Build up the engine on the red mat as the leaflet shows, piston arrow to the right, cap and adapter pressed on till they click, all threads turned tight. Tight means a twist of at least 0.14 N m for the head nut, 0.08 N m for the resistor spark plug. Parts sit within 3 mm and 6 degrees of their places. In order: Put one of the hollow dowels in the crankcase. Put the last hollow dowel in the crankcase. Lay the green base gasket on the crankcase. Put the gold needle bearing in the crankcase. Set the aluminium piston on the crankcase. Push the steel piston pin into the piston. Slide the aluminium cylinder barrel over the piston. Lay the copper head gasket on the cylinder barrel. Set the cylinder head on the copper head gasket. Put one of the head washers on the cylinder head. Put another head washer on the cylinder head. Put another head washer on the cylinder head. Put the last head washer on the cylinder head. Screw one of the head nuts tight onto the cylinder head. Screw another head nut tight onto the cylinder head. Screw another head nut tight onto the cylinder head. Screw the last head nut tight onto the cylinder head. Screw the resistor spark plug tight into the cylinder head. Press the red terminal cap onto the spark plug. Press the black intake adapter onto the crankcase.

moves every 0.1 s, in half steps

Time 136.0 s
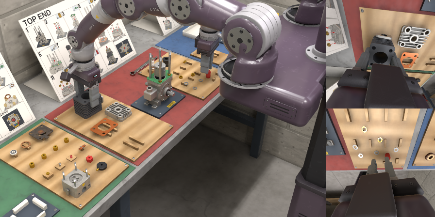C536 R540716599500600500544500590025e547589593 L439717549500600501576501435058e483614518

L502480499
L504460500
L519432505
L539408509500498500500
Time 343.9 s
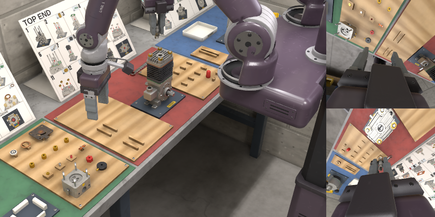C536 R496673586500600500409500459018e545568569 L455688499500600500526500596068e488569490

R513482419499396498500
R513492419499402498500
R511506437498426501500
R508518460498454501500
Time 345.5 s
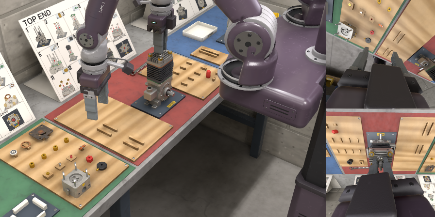C536 R498679567500600500451500413018e544569560 L455688499499600500526500596068e488569490

R502502499500608500500
R502502499500612500500
R502502499500614500500
R502502499500614500500
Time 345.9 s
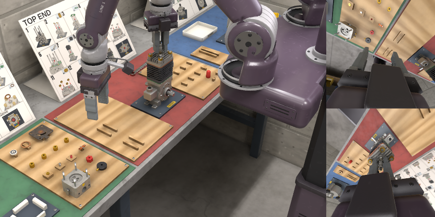C536 R498679567500600500403500477018e543569559 L455688499499600500526500596068e488569490

R502500499500612500500
R502500499500612500500
R502500499500614500500
R503500501500614500500
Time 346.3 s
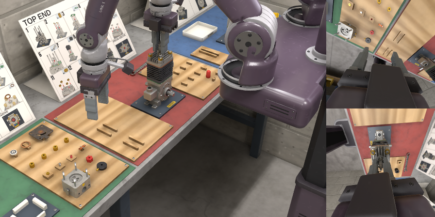C536 R498679567500600500418500557018e543569559 L455688499499600500526500596068e488569490

R503500501500612500500
R503500501500612500500
R503500501500612500500
R503500501500612500500
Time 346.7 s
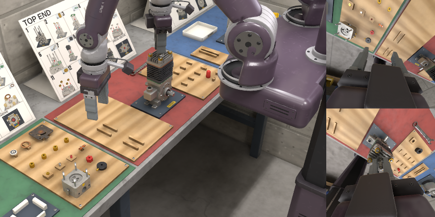C536 R498679567500600500489500599018e543569560 L455688499499600500526500596068e488569490

R503500501500612500500
R503500501500612500500
R503500501500610500500
R503500501500610500500
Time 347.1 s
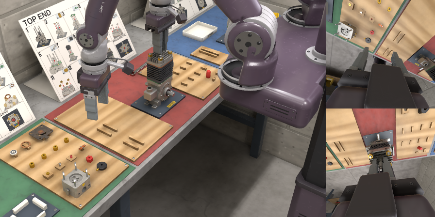C536 R498679568501600500566500575018e543569560 L455688499499600500526500596068e488569490

R503500501500612500500
R503500501500612500500
R503500501500612500500
R503500501500612500500
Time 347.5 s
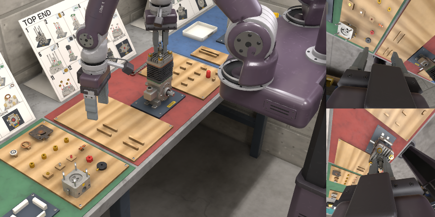C536 R498679568501600500600499500018e543569560 L455688499499600500526500596068e488569490

R503498501500612500500
R503498501500612500500
R503498501500612500500
R504498500500612500500
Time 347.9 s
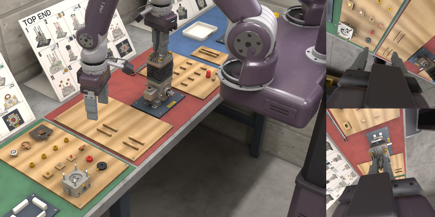C536 R498679568501600500567499425018e543569560 L455688499500600500526500596068e488569490

R504498500500612500500
R504498500500604500500
R504498500500564500500
R503498501500522500500
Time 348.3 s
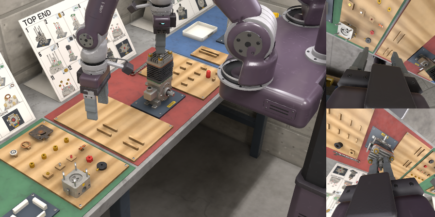C536 R498679567500600500504500400018e544569560 L455688499500600500526500596068e488569490

hold
hold
R503498501500500500510
R503498501500500500508
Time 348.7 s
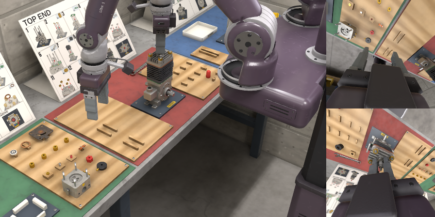C536 R498679568500600500502500400028e543569560 L455688499499600500526500596068e488569490

hold
hold
R504498500500492500500
R504498500500452500500
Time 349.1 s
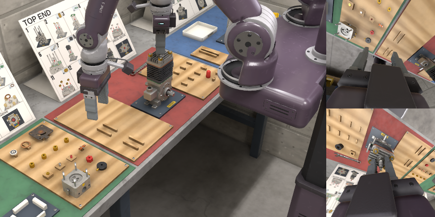C536 R498679568501600500504500400026e543569560 L455688499500600500526500596068e488569490

R503500501500408500500
R503500501500388500500
R503498501500386500500
R503498501498384501500
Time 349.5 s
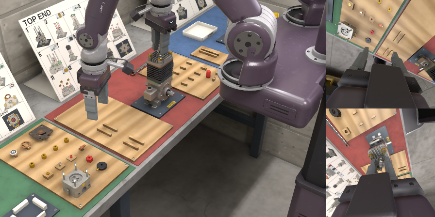C536 R498679568501600500572500431026e543569559 L455688499500600500526500596068e488569490

R503498501498384501500
R503498501500384500500
R503498501500384500500
R502498499500384500500
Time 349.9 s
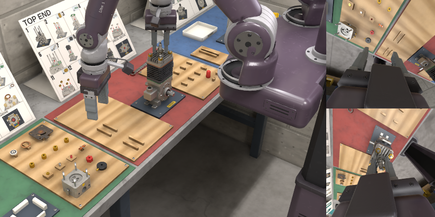C536 R498679568501600500599499511026e543569560 L455688499500600500526500596068e488569490

R503498501500384500500
R503498501500384500500
R503498501500386500500
R503498501500386500500
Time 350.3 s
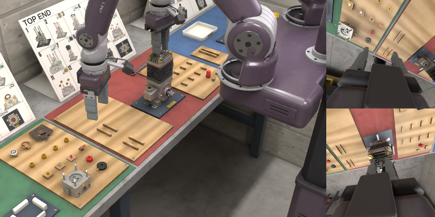C536 R498679567500600500556500583026e543569559 L455688499500600500526500596068e488569490

R504498500500384500500
R504498500500384500500
R503500501500384500500
R503500501500384500500
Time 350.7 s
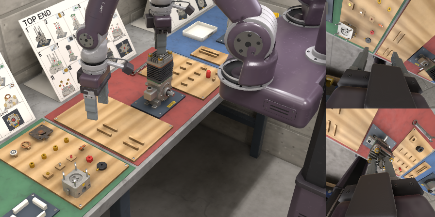C536 R498679567500600500472500596026e543569559 L455688499499600500526500596068e488569490

R503498501500384500500
R503498501500384500500
R503498501500384500500
R503498501500386500500
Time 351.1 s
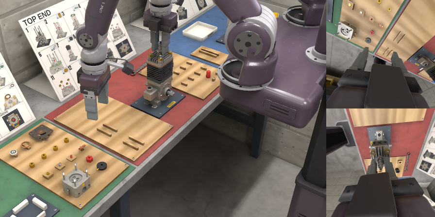C536 R498679567501600500408501540026e543569560 L455688499500600500526500596068e488569490

R503498501500386500500
R503498501501384502500
R503498501499392503483
R504498500500432500500
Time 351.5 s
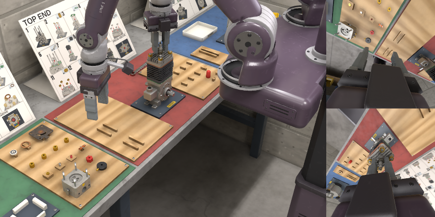C536 R498679568500600500409500458018e543569560 L455688499500600500526500596068e488569490

R503498501500476500500
hold
R503498501500508500500
R503498501500550500500
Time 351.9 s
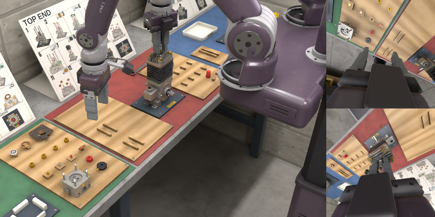C536 R498679568500600500413500450018e543569560 L455688499500600500526500596068e488569490

R503498501500594500500
R503498501500612500500
R503498501500614500500
R503498501500616500500
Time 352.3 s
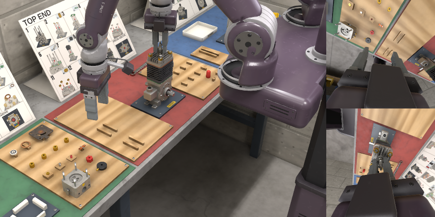C536 R498679568500600500403500524018e543569560 L455688499500600500526500596068e488569490

R503498501500616500500
R503498501500616500500
R503498501500616500500
R503498501500616500500
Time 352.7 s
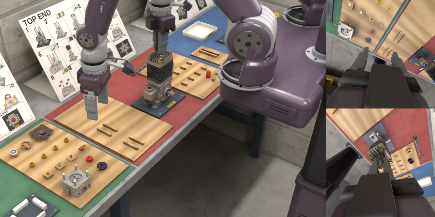C536 R498679568501600500457500590018e543569560 L455688499500600500526500596068e488569490

R503498501500616500500
R503498501500616500500
R503498501500616500500
R503498501500616500500
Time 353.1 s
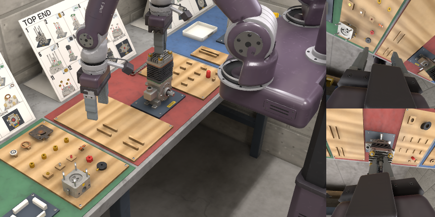C536 R498679567501600500541500591018e543569560 L455688499500600500526500596068e488569490

R503498501501616502500
R503498501501618502500
R503498501500618500500
R503498501498616501500
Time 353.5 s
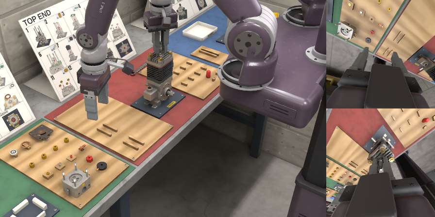C536 R498679567501600500597499526018e543569560 L455688499500600500526500596068e488569490

R503498501501616502500
R503498501500616500500
R503498501500616500500
R503498501500616500500
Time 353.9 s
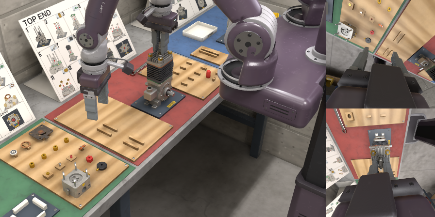C536 R498679567501600500582499443018e543569560 L455688499500600500526500596068e488569490

R503498501501616502500
R503498501501616502500
R503498501500608500500
R503498501500568500500
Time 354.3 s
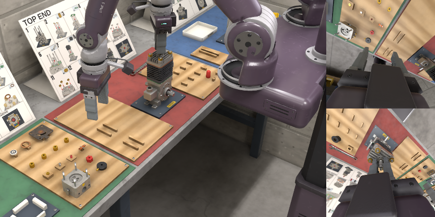C536 R498679567501600500511500401018e543569560 L455688499500600500526500596068e488569490

hold
hold
hold
R503498501500500500510
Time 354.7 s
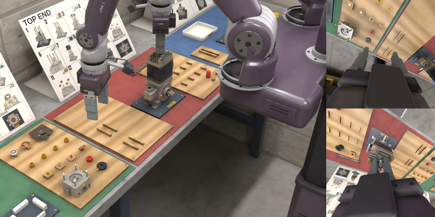C536 R498679567501600500500500400018e543569560 L455688499499600500526500596068e488569490

R503498501500500500508
hold
hold
R504498500500474500500
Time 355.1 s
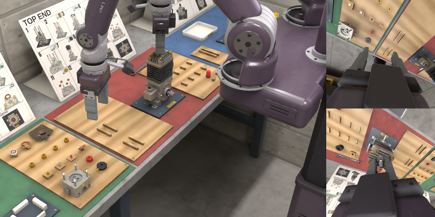C536 R498679568501600500500500400026e543569560 L455688499500600500526500596068e488569490

R504498500500428500500
R503500501500396500500
R503500501500386500500
R503498501498384501500
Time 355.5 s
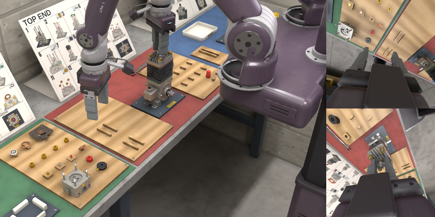C536 R498679568501600500563500422026e543569559 L455688499500600500526500596068e488569490

R503498501498384501500
R503498501500384500500
R503498501500384500500
R503498501500384500500
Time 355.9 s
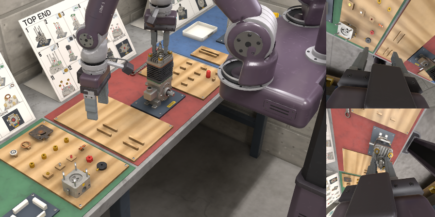C536 R498679568501600500600499499026e543569560 L455688499499600500526500596068e488569490

R504498500500384500500
R504498500500384500500
R503498501500386500500
R503498501500386500500
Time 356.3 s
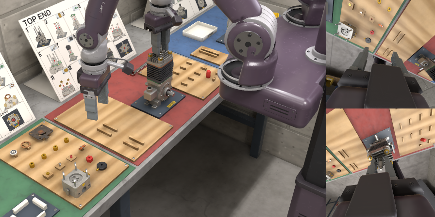C536 R498679567500600500566500575026e543569559 L455688499500600500526500596068e488569490

R503500501500384500500
R503500501500384500500
R503498501500384500500
R503498501500384500500
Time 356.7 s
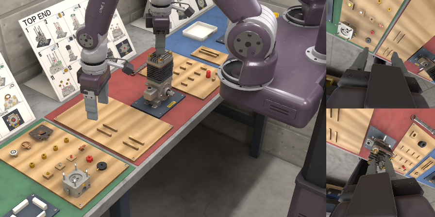C536 R498679568500600500484500599026e543569560 L455688499500600500526500596068e488569490

R504498500500384500500
R504498500500384500500
R503498501500384500500
R503498501500386500500
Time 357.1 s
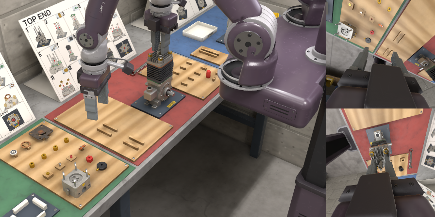C536 R498679567501600500414501551026e543569560 L455688499499600500526500596068e488569490

R503498501500386500500
R503498501501384502500
R503498501501384502500
R503498501500410500483
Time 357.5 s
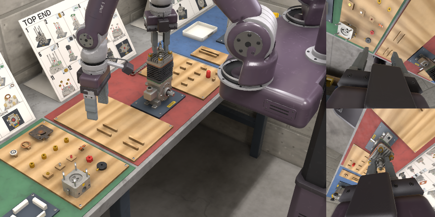C536 R498679568500600500405500467026e543569559 L455688499500600500526500596068e488569490

R503498501500456500500
hold
hold
R503498501500528500500
